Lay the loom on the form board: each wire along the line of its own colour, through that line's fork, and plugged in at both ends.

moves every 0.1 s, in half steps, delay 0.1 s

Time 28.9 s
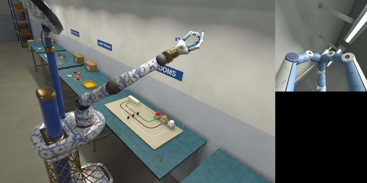C528 R591538484579440490459460418000t500491633i505503631m493505634e473616476

hold
hold
hold
hold
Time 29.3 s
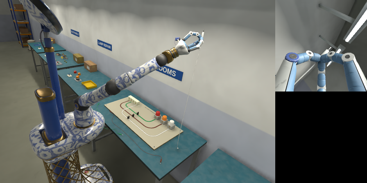C528 R591538484579440490459460418000t500491633i505503631m493505634e473616475

hold
hold
hold
hold
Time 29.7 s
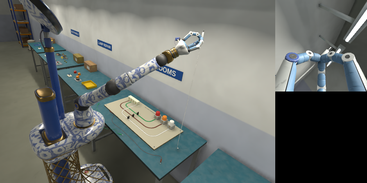C528 R591538484579440490459460418000t500491633i505503631m493505634e473616475

hold
hold
hold
hold
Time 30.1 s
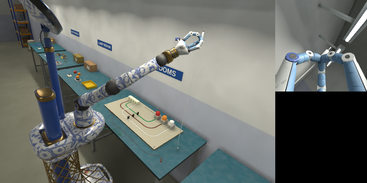C528 R591538484579440490459460418000t500491633i505503631m493505634e473616475

hold
hold
hold
hold
R490502510501498504500
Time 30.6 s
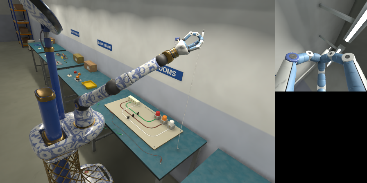C528 R591538484579440490459460418000t500491633i505503631m493505634e473616475

R480506520501494510500
R466510531501490516500t500507495i493497495m510493492
R457514539501488521500
R447522552501486527500t500508495i492496495m511493491
